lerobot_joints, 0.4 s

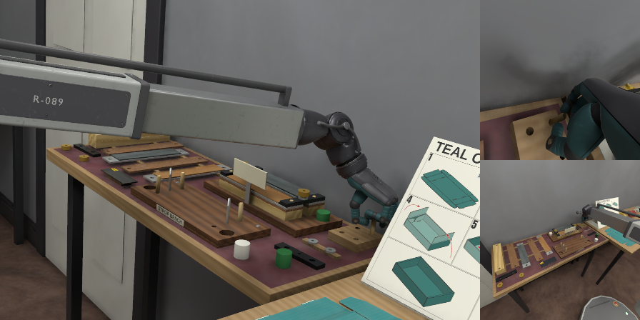R joints -5 82 299 -28 -55 49, 918 26 35, 0 0 -100, 83 -55 0, 5, tips 18 31 104, 18 65 105, 6 36 87, -8 31 79, -18 32 70. Torso joints 665. Base. Camera 149 -1017 527, 38 88 -28, 92 -37 9
{"j1.pos": -5.5, "j2.pos": 82.0, "j3.pos": 298.7, "j4.pos": -27.5, "j5.pos": -54.9, "j6.pos": 49.5, "grip.pos": 5, "thumb_x.pos": 17.6, "thumb_y.pos": 31.0, "thumb_z.pos": 103.9, "index_x.pos": 18.2, "index_y.pos": 65.2, "index_z.pos": 104.7, "middle_x.pos": 6.2, "middle_y.pos": 36.1, "middle_z.pos": 86.6, "ring_x.pos": -8.4, "ring_y.pos": 31.4, "ring_z.pos": 78.5, "little_x.pos": -18.0, "little_y.pos": 32.2, "little_z.pos": 70.4, "t1.pos": 664.6, "forward.pos": 0.0, "left.pos": 0.0, "turn_left.pos": 0.0}

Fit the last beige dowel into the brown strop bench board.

{"j1.pos": -5.5, "j2.pos": 82.0, "j3.pos": 298.7, "j4.pos": -27.5, "j5.pos": -54.9, "j6.pos": 49.5, "grip.pos": 0, "thumb_x.pos": 17.6, "thumb_y.pos": 35.2, "thumb_z.pos": 103.9, "index_x.pos": 19.3, "index_y.pos": 57.2, "index_z.pos": 103.6, "middle_x.pos": 6.1, "middle_y.pos": 36.2, "middle_z.pos": 86.9, "ring_x.pos": -8.8, "ring_y.pos": 31.4, "ring_z.pos": 77.4, "little_x.pos": -18.4, "little_y.pos": 32.9, "little_z.pos": 70.8, "t1.pos": 664.6, "forward.pos": 0.0, "left.pos": -0.1, "turn_left.pos": 0.0}
